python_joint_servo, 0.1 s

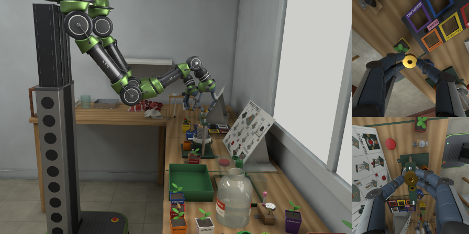R joints -14 30 91 -9 -82 -169, 670 -87 1074, 0 0 -100, -100 -2 0, 21, tips 0 -20 146, 12 18 147, -12 19 146. L joints 17 21 87 34 -86 125, 621 321 972, 0 0 -100, 74 -68 0, 21, tips 0 20 145, 12 -19 147, -12 -18 147. Torso joints 718. Base. Camera 490 -1621 1451, 2 96 -27, 100 -1 3
right.servo_j([-0.251, 0.521, 1.596, -0.152, -1.431, -2.941])
right.gripper.move(0.021)
right.move_thumb(0.000, -0.020, 0.146)
right.move_index(0.012, 0.018, 0.147)
right.move_middle(-0.012, 0.019, 0.146)
left.servo_j([0.293, 0.372, 1.524, 0.586, -1.506, 2.183])
left.gripper.move(0.021)
left.move_thumb(0.000, 0.020, 0.145)
left.move_index(0.012, -0.019, 0.147)
left.move_middle(-0.012, -0.018, 0.147)
torso.move(0.718)
base.move(0.000, 0.000, 0.000)

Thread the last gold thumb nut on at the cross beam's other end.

right.servo_j([-0.251, 0.520, 1.597, -0.152, -1.432, -2.941])
right.gripper.move(0.006)
right.move_thumb(0.000, -0.011, 0.142)
right.move_index(0.012, 0.010, 0.145)
right.move_middle(-0.012, 0.012, 0.144)
left.servo_j([0.161, 0.372, 1.601, 0.502, -1.479, 2.379])
left.gripper.move(0.006)
left.move_thumb(0.000, 0.013, 0.143)
left.move_index(0.012, -0.012, 0.144)
left.move_middle(-0.012, -0.011, 0.145)
